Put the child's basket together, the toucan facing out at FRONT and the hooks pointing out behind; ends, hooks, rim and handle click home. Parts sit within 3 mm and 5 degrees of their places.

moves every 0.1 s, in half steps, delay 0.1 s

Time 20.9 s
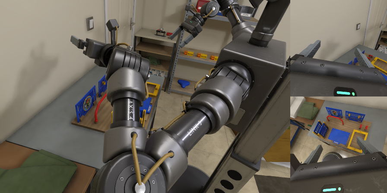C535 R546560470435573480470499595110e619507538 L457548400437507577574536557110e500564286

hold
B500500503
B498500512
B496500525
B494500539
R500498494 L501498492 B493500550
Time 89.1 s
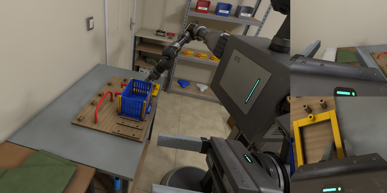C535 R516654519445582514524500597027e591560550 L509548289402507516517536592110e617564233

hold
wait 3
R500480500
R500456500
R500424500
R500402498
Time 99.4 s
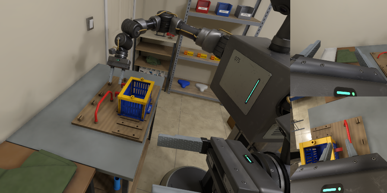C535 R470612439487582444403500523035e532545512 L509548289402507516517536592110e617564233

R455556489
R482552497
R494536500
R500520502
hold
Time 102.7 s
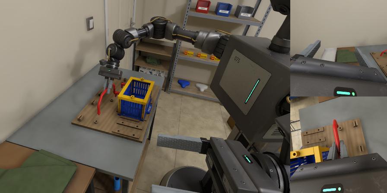C535 R464621433486582445403499524010e526551505 L509548289402507516518536592110e617564233

R564404523
R578418528
R591438533
R601464538
R605484540
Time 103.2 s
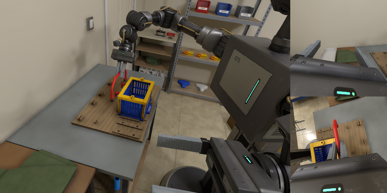C535 R480600439486582445403499524010e538539519 L509548289402507516518536592110e617564233

R595498535
R578500528500498498500
R554506518
R533510509
R514510503
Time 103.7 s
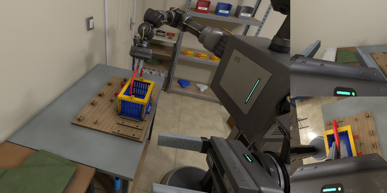C535 R501598447486582445403500524010e552541532 L509548289402507516518536592110e617564233

R504504502
hold
hold
hold
R500502500
R498504500
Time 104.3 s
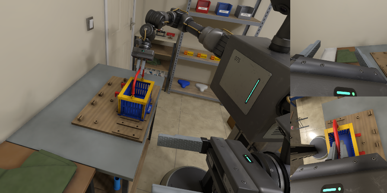C535 R503599447487582445403500523010e553542533 L509548289402507516517536592110e617564233

R500506500
R500506500
R500506500
R500506500
R500506500
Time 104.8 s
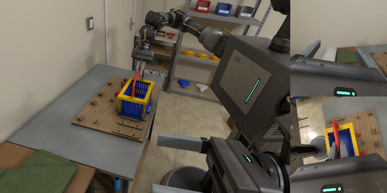C535 R503601447487582445403500523010e553542533 L509548289402507516517536592110e617564233

R500506500
hold
hold
hold
R502506500
R502514500
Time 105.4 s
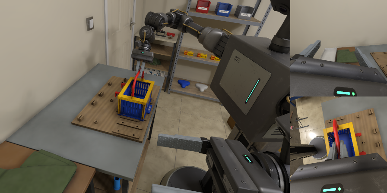C535 R503602447487582445403500523010e553543533 L509548289402507516517536592110e617564233

R500518502
R500518502
R500524500
R500528500
hold
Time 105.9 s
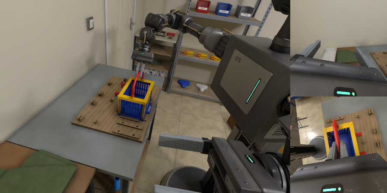C535 R503603447486582445403500523010e553544533 L510548289402507516517536592110e617564233

R500526500
R500516500e500498500
R500506500
R500498500
R500494500
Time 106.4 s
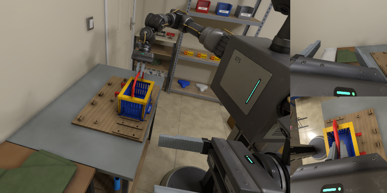C535 R503603447486582445403499523010e553543533 L510548289402507516517536592110e617564233

R500490500
R502488500
hold
hold
hold
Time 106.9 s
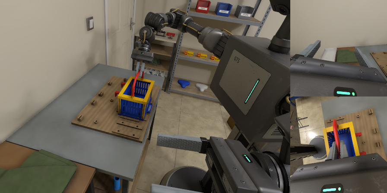C535 R503602447487582445403500523010e553542533 L509548289402507516517536592110e617564233

hold
R500500500
R500504500
R502506500
R502504500500500500523
hold
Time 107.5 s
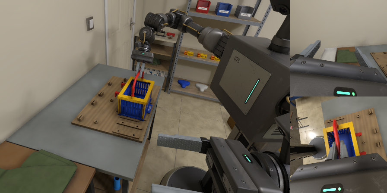C535 R502603447487582445403500523010e553543533 L509548289402507516517536592110e617564233

hold
hold
hold
hold
R500498502500500500536
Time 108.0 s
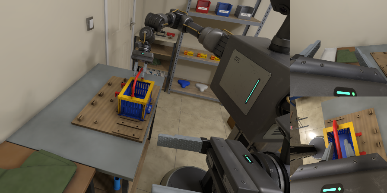C535 R503603447487582445403500523033e553543533 L509548289402507516517536592110e617564233

R503486510
R506470522
R511450543
R517438563
R518428575
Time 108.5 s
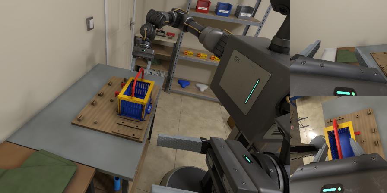C535 R504598451487582445403500523069e556541535 L509548289402507516517536592110e617564233

R518424577
R515424563
R511430543
R506446526
R503462516
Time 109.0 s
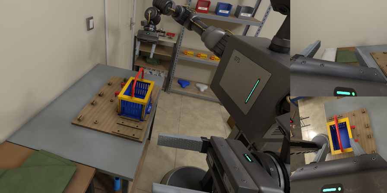C535 R508581467487582444403500523069e567538540 L509548289402507516517536592110e617564233

R501482508e504486500
R500492504
hold
hold
hold
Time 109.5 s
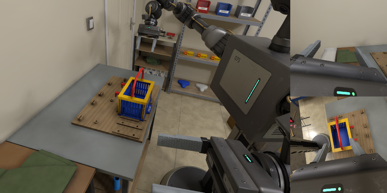C535 R508575469487582445403500523069e568535540 L509548289402507516517536592110e617564233

hold
hold
hold
hold
hold
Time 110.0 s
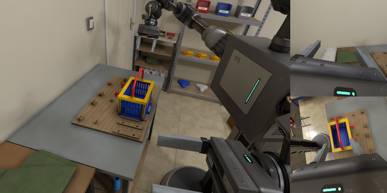C535 R508575469487582445403500523069e568535540 L509548289402507516517536592110e617564233

hold
hold
hold
hold
hold
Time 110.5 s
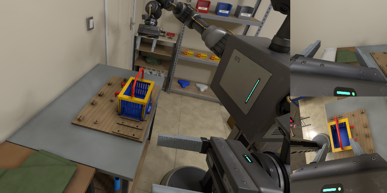C535 R508575469487582445403500523069e568535540 L509548289402507516517536592110e617564233

done
